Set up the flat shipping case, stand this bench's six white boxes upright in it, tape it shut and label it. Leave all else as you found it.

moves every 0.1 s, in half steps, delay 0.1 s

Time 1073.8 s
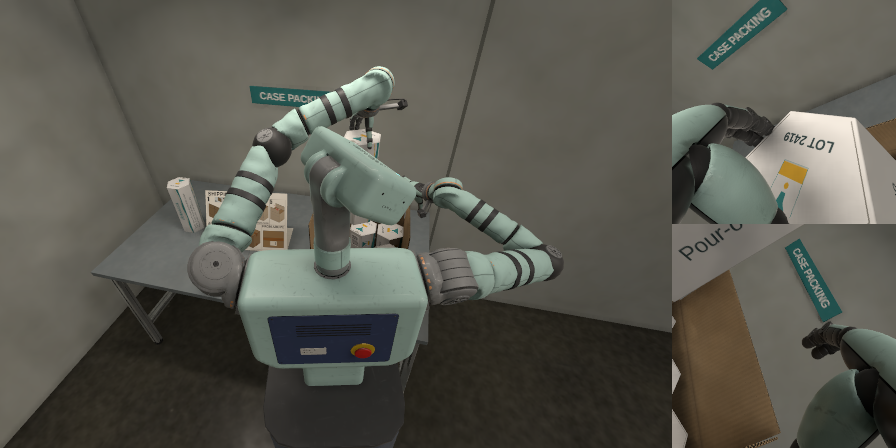C540 R563657470499591542449463578081t513469589i518610590m504611591e626642382 L519600469500600500532500405081t512517600i518405600m503406603e461583419

hold
hold
hold
L495540497504502497500
L496586499505502495500
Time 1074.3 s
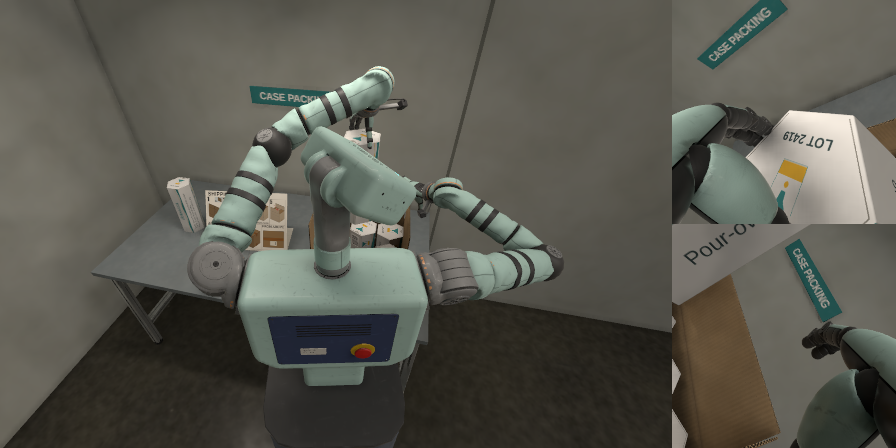C540 R563657469499591542449463578081t513469589i518610590m504611591e626642382 L519601469500600501532501405081t514516600i517405600m503405603e459585421

L494600499
L494600499t498477505m501514502
L497600496
L499598494
L499598494
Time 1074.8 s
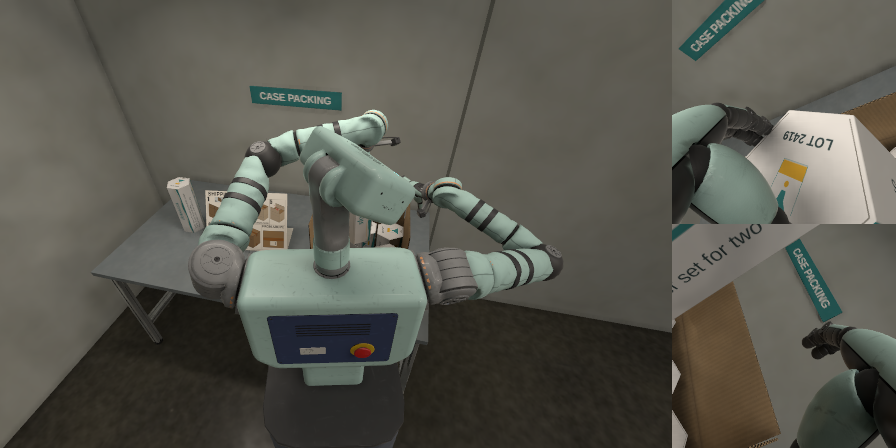C540 R563657470499591542449463578081t513469589i518610590m504611591e626642382 L519631469502600503531502405081t513516600i518405600m503405603e453599429

L497598496
L499598494e498570513
L503598493
L507600493
L508598490
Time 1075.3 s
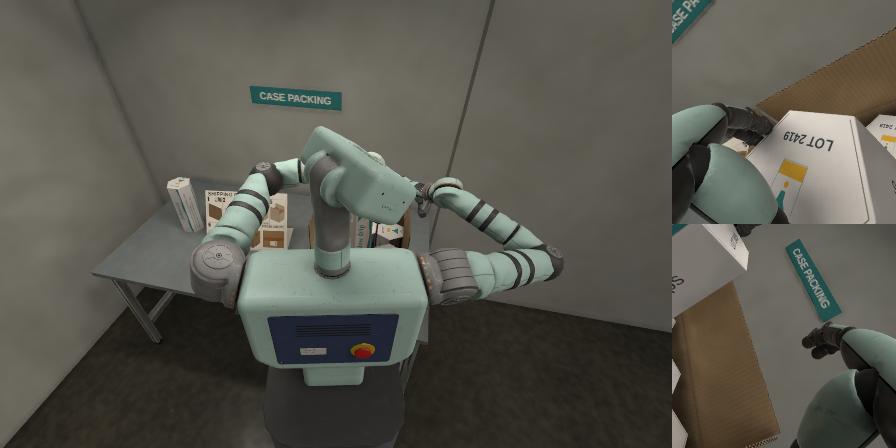C540 R563657469499591542449463578081t513469589i518610590m504611591e626642382 L520660469501600502531502405081t513516600i518405600m503405603e453617431

L508596490
L508598490t498476505i500516505
L508598490
L506594491
L503590493
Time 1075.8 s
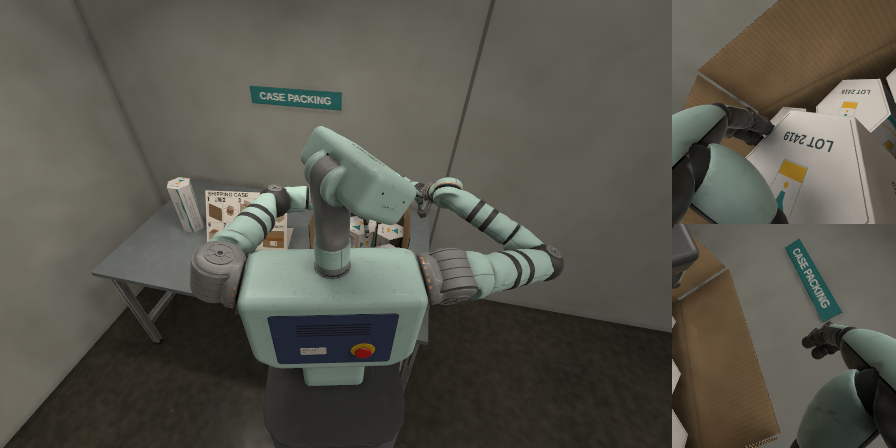C540 R563657469499591542449463578081t513469589i518610590m504611591e626642382 L523689467501600502531501405081t512517600i518405600m504405603e457634429

L499584496
L497578496
L495572497
L496552499
L498530498t501476505i499516504
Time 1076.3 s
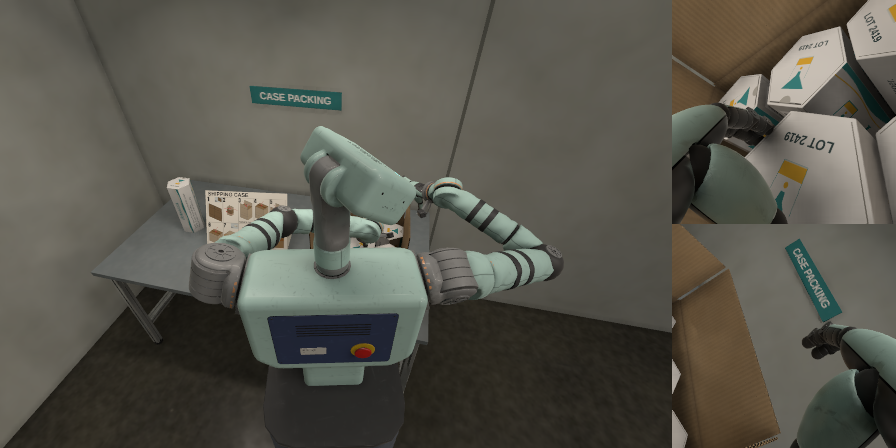C540 R563657469499591542449463578081t513469589i518610590m504611591e626642382 L523713467501600502531501405081t511516600i518405600m504405603e461647425

L498510498
L497498496
hold
hold
L500500500t501481505i499512504m500511502
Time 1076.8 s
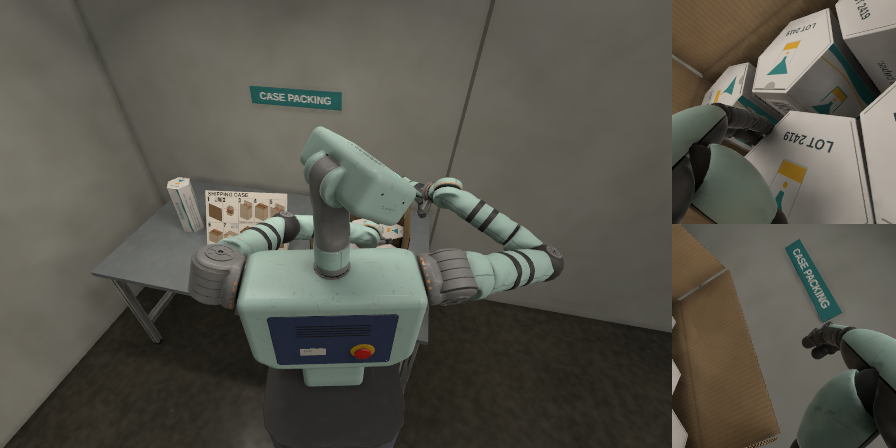C540 R563657469499591542449463578081t513469589i518610590m504611591e626642382 L523715467502600502531502405081t512516600i518405600m503405603e461648424

Lt500494502i500504502m500504501
Lt500501500i500499500m500499500
Lt499501499i500499499m500499499
Lt499502499i500499499m500499499
Lt503502499i500499499m500499499
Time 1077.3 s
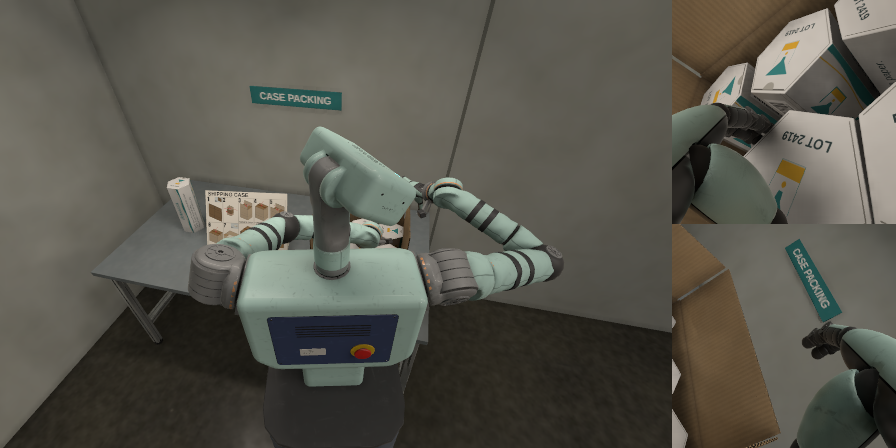C540 R563657469499591542449463578081t513469589i518610590m504611591e626642382 L523716467502600502531501405081t511519599i518401598m503402601e461648424

Lt503505497i500495496m500494495
Lt501510492i500489491m501490491
L497496496t498511489i500489491m501487488
Lt500507493i500493495m500491493
Lm500496497
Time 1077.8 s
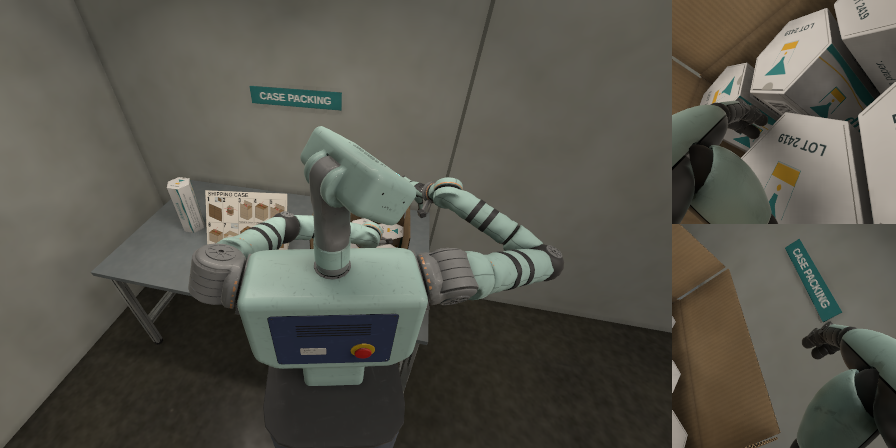C540 R563657469499591542449463578081t513469589i518610590m504611591e626642382 L523716467502600502531502405081t513529591i518390589m504390591e461648424

Lt500503497
Lt500503497
hold
Lt499504496
hold
L497488496
L495450497
L496410499t499504496e482452522
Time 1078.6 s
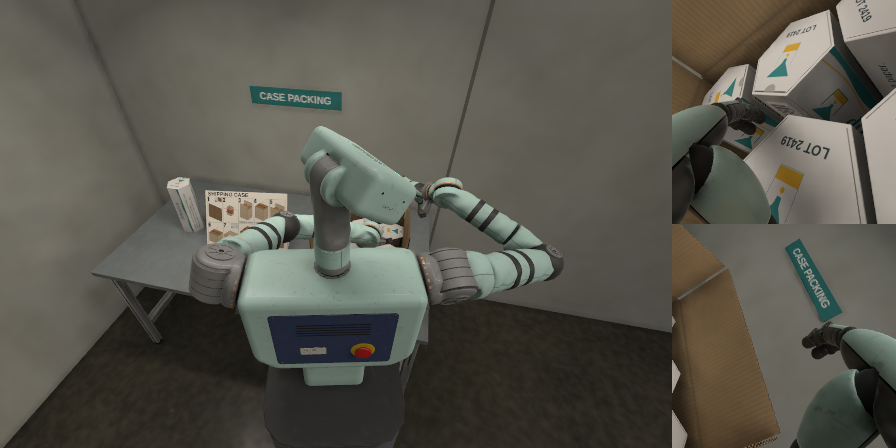C540 R563657470499591542449463578081t513469589i518610590m504611591e626642382 L523712467502600502531502405081t514531588i518390590m504389590e460646425

L492392499t498503498e480440524
L488390502500500500500t499501500e479440520
L487390506t500500501e481440516
L487390506e486438513
L489390504
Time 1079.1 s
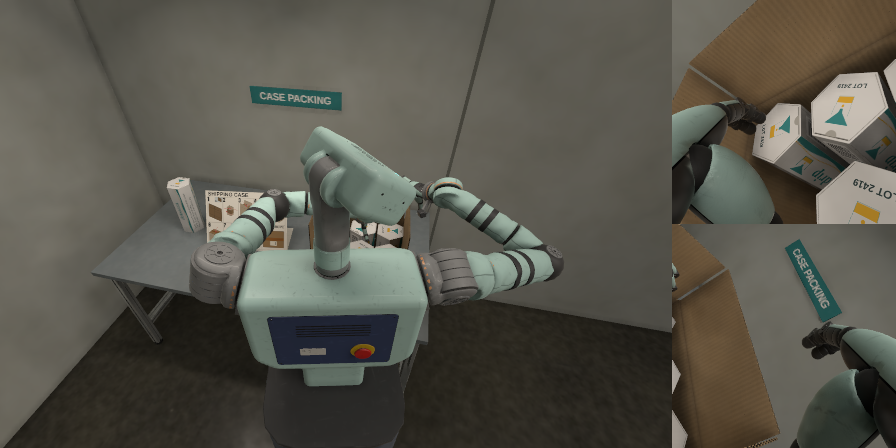C540 R563657469499591542449463578081t513469589i518610590m504611591e626642382 L521682468502600503531502405081t513532589i518390590m504389590e454630431

L491390504
L489390504
L489396504
L492436499
L496478499
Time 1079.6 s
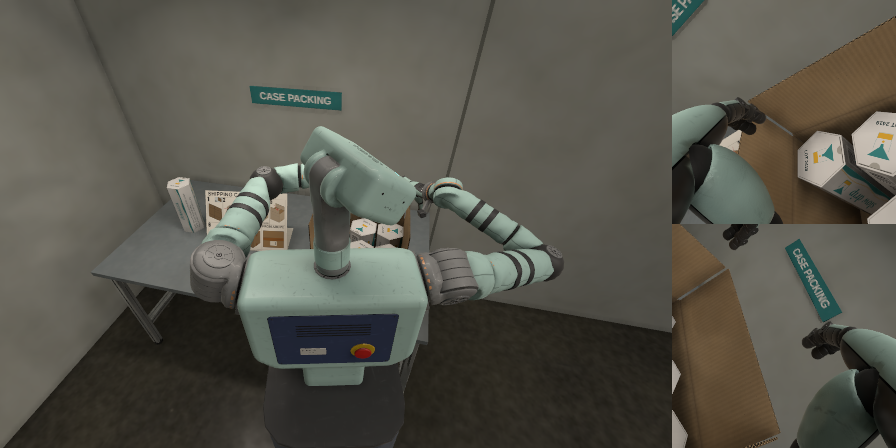C540 R563657469499591542449463577081t513469589i518610590m504611591e626642382 L519657470502600503531502405081t513532589i518390590m504389590e451614432

L498494498
hold
hold
B501502501
B504506502
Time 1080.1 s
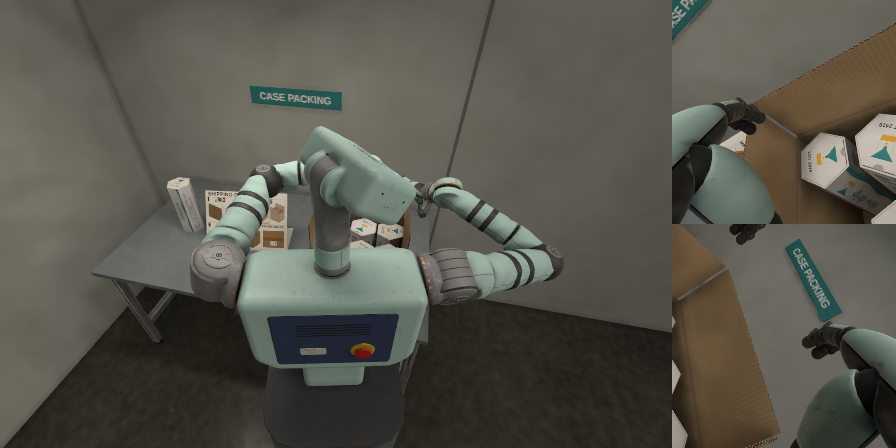C540 R563657470499591542449463577081t513469589i518610590m504611591e626642383 L519656470502600503531502405081t513532589i518390590m504389590e451614432

B507511504
B509515505
B512519507
B514523509
B517527510
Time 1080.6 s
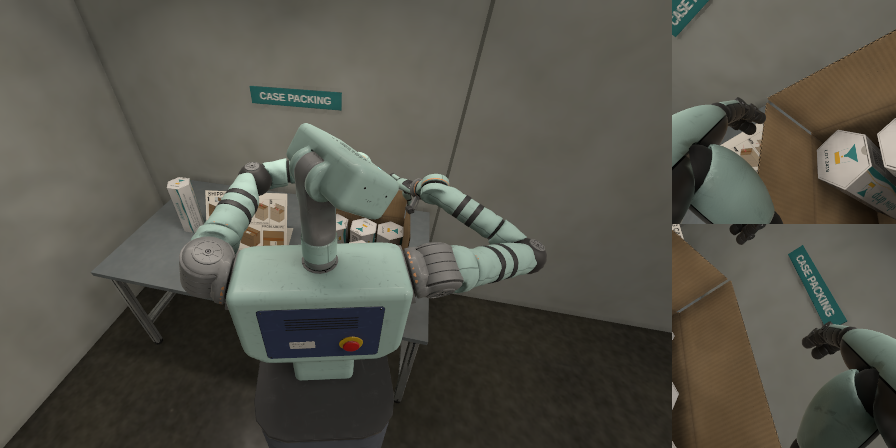C540 R551657477498591542447463576081t513469589i518610590m504611591e615642391 L507657476502600503534502406081t513532589i518390590m504389590e439614436

B519531511
B521535513
B524539514
B526542515
B527545517
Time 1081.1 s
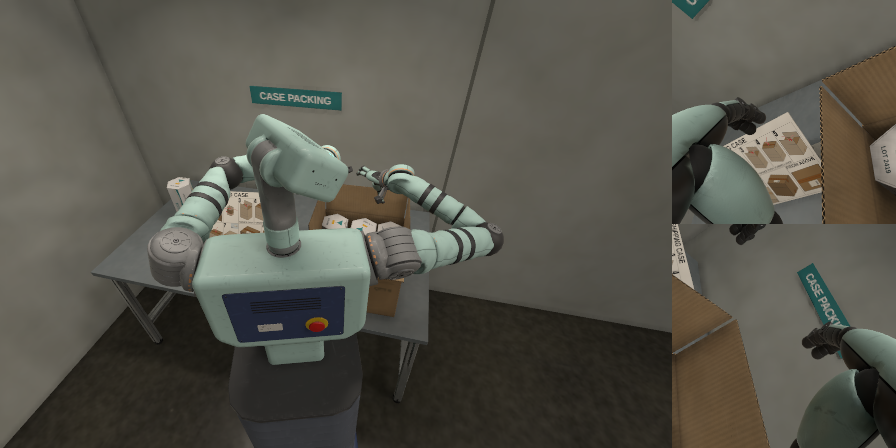C540 R524657490496591542443463573081t513469589i518610590m504611591e593642409 L480656488501600503538502408081t513532589i518390590m504389590e415614444

B529549518
B531551519
B533553520
B534556520
B534558521
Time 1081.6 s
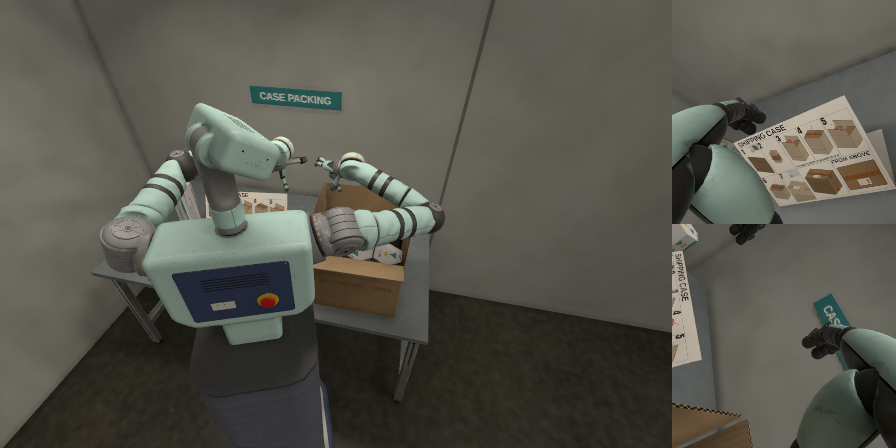C540 R484657509492591542438463569081t513469589i518610590m504611591e559642432 L440657502501600503545502411081t513532589i518390590m504389590e379614454

B535559522
B536560522
B537562522
B538562523
B538562523
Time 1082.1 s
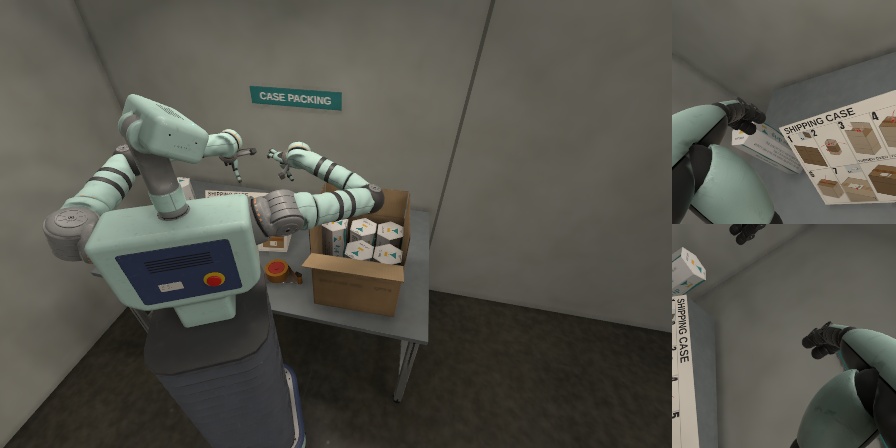C540 R436657525489591541432463563081t513469589i518610590m504611591e517642456 L393656516501600503553502415081t513532589i518390590m504389590e336614463

B537563523
B537563522
B537562522
B537561522
B536560522
